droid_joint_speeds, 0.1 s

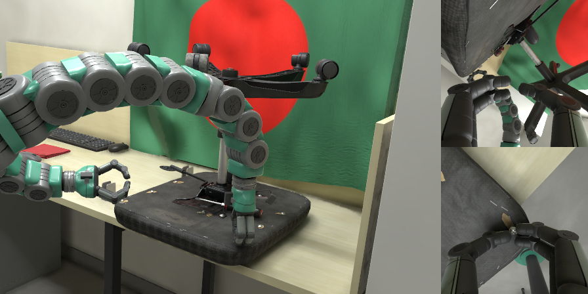R joints 14 19 13 12 -15 24 113, 648 -582 67, 0 0 -100, -82 -57 0, 4, tips 0 -13 127, 12 10 129, -12 7 130. L joints -9 17 -30 29 6 -30 -101, 681 -235 152, 58 -82 1, 58 42 70, 11, tips 0 15 130, 12 -13 131, -12 -14 131. Camera -406 -931 591, 90 36 -25, 39 -92 7

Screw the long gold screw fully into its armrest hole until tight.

[0.11, 0.01, -0.07, -0.01, 0.10, 0.02, -2.19, 0.91, 0.000, 0.000, 0.000, 0.000, 0.000, 0.000, 0.000, 0.000, 0.000, 0.00, 0.00, 0.00, 0.00, 0.00, 0.00, 0.00, 0.91, 0.000, 0.000, 0.000, 0.000, 0.000, 0.000, 0.000, 0.000, 0.000]
